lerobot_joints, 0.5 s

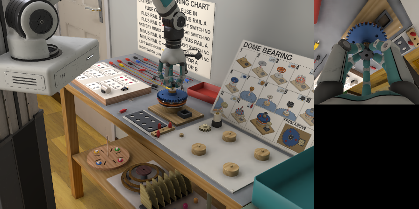R joints -56 44 100 0 36 -167, 366 449 117, 0 0 -100, -74 -67 0, 30, tips 0 -22 146, 22 -7 147, 14 19 145, -14 19 146, -20 -7 146. Torso joints 815. Base. Camera 686 -938 682, -24 87 -42, 96 27 0
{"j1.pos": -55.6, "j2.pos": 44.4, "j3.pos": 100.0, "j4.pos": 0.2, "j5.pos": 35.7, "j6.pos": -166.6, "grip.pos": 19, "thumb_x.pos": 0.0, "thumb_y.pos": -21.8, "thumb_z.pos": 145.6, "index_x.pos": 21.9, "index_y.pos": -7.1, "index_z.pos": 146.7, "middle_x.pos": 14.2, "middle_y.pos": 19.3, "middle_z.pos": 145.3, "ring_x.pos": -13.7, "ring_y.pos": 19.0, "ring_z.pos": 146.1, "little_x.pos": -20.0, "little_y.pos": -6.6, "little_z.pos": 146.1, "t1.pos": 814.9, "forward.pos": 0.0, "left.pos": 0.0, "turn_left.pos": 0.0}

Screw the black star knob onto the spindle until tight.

{"j1.pos": -55.6, "j2.pos": 44.8, "j3.pos": 100.0, "j4.pos": 0.2, "j5.pos": 35.0, "j6.pos": -166.6, "grip.pos": 10, "thumb_x.pos": 0.0, "thumb_y.pos": -9.6, "thumb_z.pos": 139.3, "index_x.pos": -0.2, "index_y.pos": 0.8, "index_z.pos": 133.6, "middle_x.pos": 2.1, "middle_y.pos": 4.1, "middle_z.pos": 135.1, "ring_x.pos": -0.6, "ring_y.pos": 1.2, "ring_z.pos": 134.2, "little_x.pos": -1.9, "little_y.pos": 1.9, "little_z.pos": 135.8, "t1.pos": 814.9, "forward.pos": 0.0, "left.pos": 0.0, "turn_left.pos": 0.0}
